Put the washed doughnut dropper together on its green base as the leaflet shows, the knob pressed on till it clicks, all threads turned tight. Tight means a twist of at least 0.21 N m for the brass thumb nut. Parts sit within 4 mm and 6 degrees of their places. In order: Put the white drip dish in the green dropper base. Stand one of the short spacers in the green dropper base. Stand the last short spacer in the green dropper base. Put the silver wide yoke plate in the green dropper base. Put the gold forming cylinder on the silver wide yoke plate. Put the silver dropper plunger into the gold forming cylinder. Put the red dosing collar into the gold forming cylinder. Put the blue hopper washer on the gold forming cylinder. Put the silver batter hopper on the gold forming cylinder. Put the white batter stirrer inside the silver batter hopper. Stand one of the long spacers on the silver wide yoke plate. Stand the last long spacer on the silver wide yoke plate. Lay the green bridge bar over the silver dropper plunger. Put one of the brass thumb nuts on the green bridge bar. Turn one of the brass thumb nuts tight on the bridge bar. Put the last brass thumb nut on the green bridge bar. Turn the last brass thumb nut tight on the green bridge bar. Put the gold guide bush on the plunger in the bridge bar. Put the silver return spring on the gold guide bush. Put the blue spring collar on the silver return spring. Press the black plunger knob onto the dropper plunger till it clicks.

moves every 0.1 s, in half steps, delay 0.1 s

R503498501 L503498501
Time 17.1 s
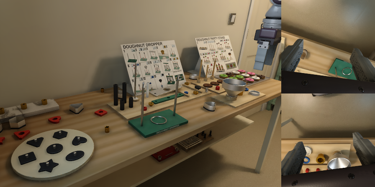C522 R674551487500600501431501427094e713438477 L610546437500600501431500428094e652437417

R503492501 L503492501
R502480499e500482500 L502478499e500482500
R503466498e498466501 L503464498e498466501
R503460498e496460500 L504460500e497460502
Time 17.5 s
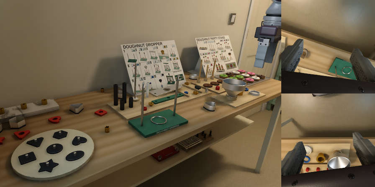C522 R674548487501600501431501427094e713436477 L609542437500600501431500428094e653435417

R504468500e497466502 L504468500e497468502
R503482501e498482501 L503482501e498482501
hold
hold
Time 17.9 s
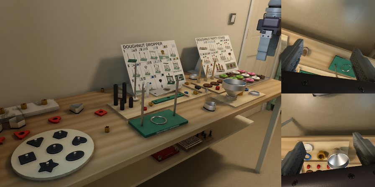C522 R674543487501600501431501427094e713429477 L610537437500600501431500428094e652428417

L502496499
hold
hold
B502502500
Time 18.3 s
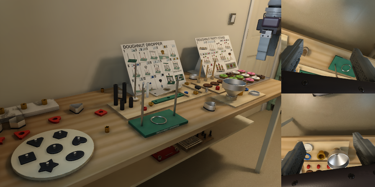C522 R674542487501600501431501427094e713429477 L610537437500600501431500428094e652428417

B507506500
B514512500
B521519500
B527524500
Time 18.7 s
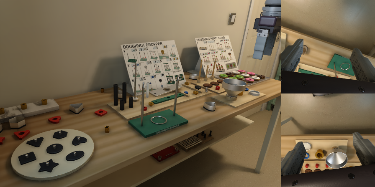C522 R670542487500600501431500427094e709429478 L605536438499600501431500428094e648428417

B533529500
B538533500
B542537500
B545540500
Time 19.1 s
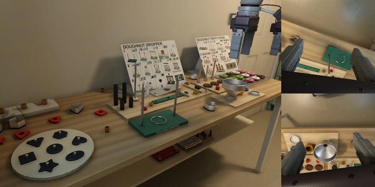C522 R649542488500600501431501427094e690429478 L584537438500600501431500428094e629428418

B548543500
B550545500
B551546500
B551546500
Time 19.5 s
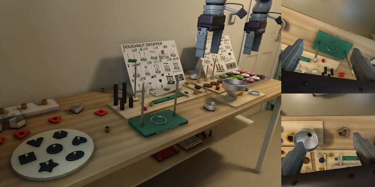C522 R620542489501600500431501427094e662429479 L555537439500600501431500428094e601428419

B551545501
B550543501
B546541500
B543538500
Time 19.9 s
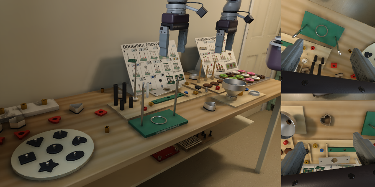C522 R590543490501600501431501427094e632429480 L525537440500600501431500428094e571428419

B539535500
B534531500
B529526500
B523520500
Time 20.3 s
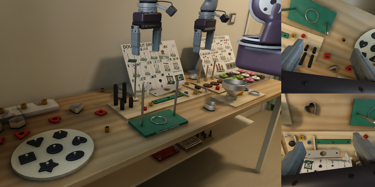C522 R568543490501600501431501427094e609429481 L503537441500600501431500428094e548428420

B517515500
B510509500
hold
hold
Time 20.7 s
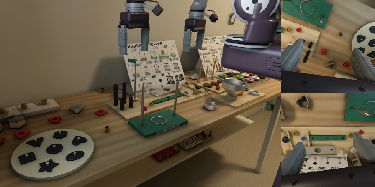C522 R559543491501600500431501427094e599429481 L494537441500600501431500428094e538428420

hold
hold
hold
hold
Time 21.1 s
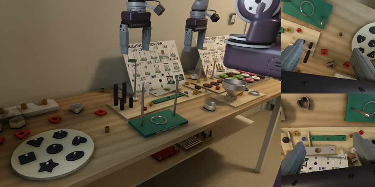C522 R560542491500600501431501427094e599429481 L496537441500600501431500428094e538428420

hold
hold
R507496500 L503496498
R514490508499502498500 L495488491500494500500
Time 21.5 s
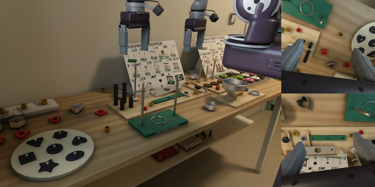C522 R560542491501600501431501427094e598429481 L495537441500600501431500428094e538428420

R527488517498504497500 L481480481498486501491
R547504530496510493500 L462492465498474501500
R567524544495514489500 L447510448500464500490
R580538554494518487500 L433518436501456502500
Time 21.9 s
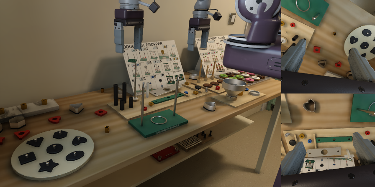C522 R567543496505600498428502431094e601428484 L489535435500600500442500418075e536429418

R590542560493524485497 L423522428499452503492
R595544559492528486500 L423522428499452503500
R595544559492528486500 L429520431499456503494
R597544558492530491500 L440516440499464503500
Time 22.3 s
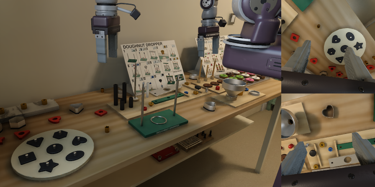C522 R586552509513599489416505445091e602433496 L472540420499600501474501403061e525435412

R594544555493534493500 L452514452498472501500
R595544552495534496500 L469518468498482501500
R597546548496534498497 L485524483499490503500
R600546544499536498500 L496516493
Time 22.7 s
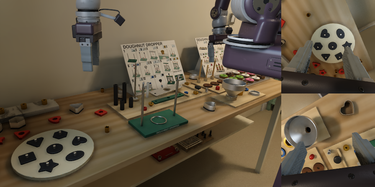C522 R605562521513597479406505467091e609440514 L462545410500600501492501400061e517442407

R601546542501536502500
R600544537504536502500
R603544533508536502500
R603544531510536501500
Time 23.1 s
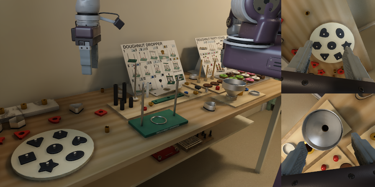C522 R627572530504597477400503495088e625448528 L462546410499600500493500400061e515444406

R605546530512536500497
R605546530515532498500
R603544531517530497500
R599542528517526497500
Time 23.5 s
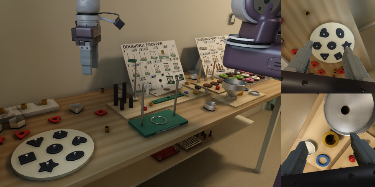C522 R649582537497599485402501521085e647457535 L462546410499600500493500400061e515444406

R593544525517522494500
R574550521515516493500
R549554515513510494500
R526548508
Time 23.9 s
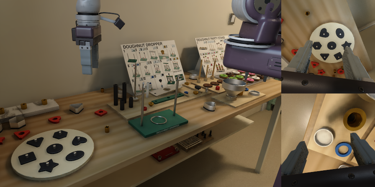C522 R667593542498600495406500535085e664466536 L462546410499600500493500400061e515444406

R509538504
R501522502
R500506500
R501498497502500499500
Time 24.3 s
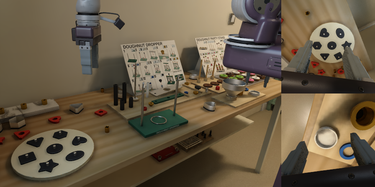C522 R669600543499600498407500536085e667474537 L462546410498600500493500400061e515444406

hold
hold
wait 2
L502498496
hold
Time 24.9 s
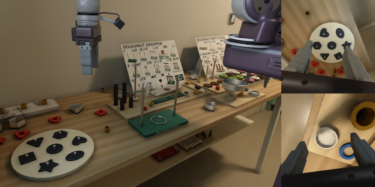C522 R669600543499600498407500536085e667474537 L462546410498600500493500400061e515444406

hold
hold
R508518505502502499492 L502498499
R515538509502504499489e508542498 Le500498500
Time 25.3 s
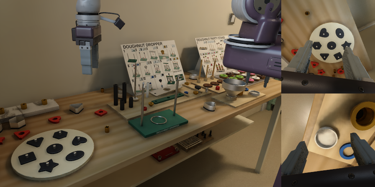C522 R669600543500600499407500536080e667474537 L462546410498600500493500400061e515444406

R514546508e507548496 Le499498498
R509540504e505542497 Le500498500
R505532501502500499500
R502522499
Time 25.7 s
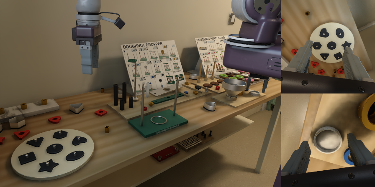C522 R671610545500600499407500538074e668484537 L462546410498600500493500400061e515443406

hold
hold
R502498499
hold
R501500497500500500479
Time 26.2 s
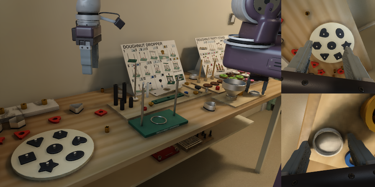C522 R672612545500600500407500538074e668487537 L462546410498600500493500400061e515443406

hold
hold
hold
hold
R502498499500500500495
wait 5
R501496497
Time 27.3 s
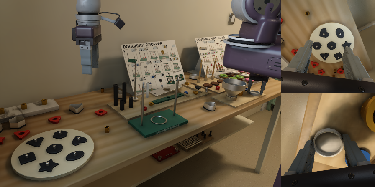C522 R672612545500600499407500538057e668487537 L462546410498600500493500400061e515443406

hold
hold
hold
R502476499
R502450499e493458485
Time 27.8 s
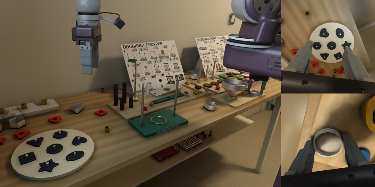C522 R672612545500600499407500538057e668487537 L462546410498600500493500400061e515443406

R498424497497500502500e488430477 Le501500502
R489406493495496503500
R464406487495488503500
R435420479495480503500
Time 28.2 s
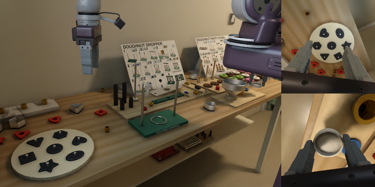C522 R671597544499600498407500537057e666472532 L462546410498600500493500400061e515443406

R411444470494470501500
R396464465494462501500
R391472464495458503500
R390472462495452503500
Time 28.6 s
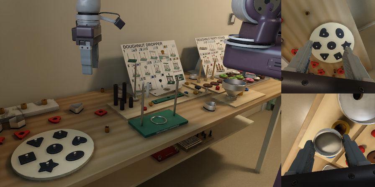C522 R653584538500600495401501516057e651459530 L462546410498600500493500400061e515443406

R393474463494450501500
R394474464494448501500
R393474463496446500500
R393474463496444500500
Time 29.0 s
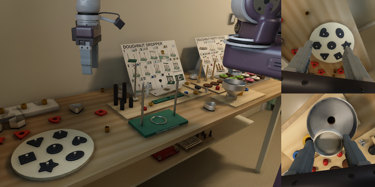C522 R628578530503600492402501479057e629453526 L462546410498600500493500400061e515443406

R392474465497446502500
R392474465497448502500
R393474460497448502500
R394472457497452502500
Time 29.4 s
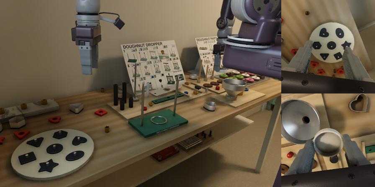C522 R605573522508599492419502442057e609448514 L462546410498600500493500400061e516443406

R396472453497454502500
R398472448497456502500
R402470440497458502500
R406470435497460502500
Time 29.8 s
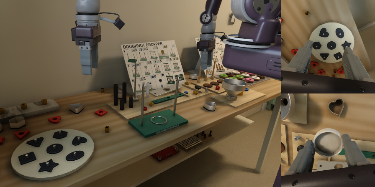C522 R582566512511599494444501417057e596445501 L462546410498600500493500400061e516443406

R410470429497462502500
R414468424498464501500
R419468421499466503500
R419468418498466504500
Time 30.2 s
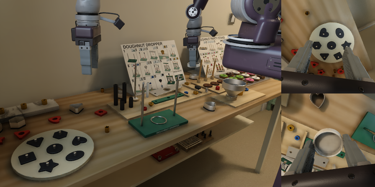C522 R562560496512599497470501405057e589444487 L462546410498600500493500400061e516443406

R421468417498468504500
R423468416498472504500
R422468414498474504500
R422470414498476504500
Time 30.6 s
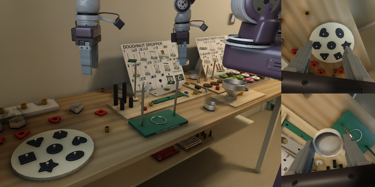C522 R545553478511599500493501400057e584444475 L462546410498600500493500400061e516443406

R424476418498478504500
R430488423498480504500
R446526439499486505500
R464566456499492505500
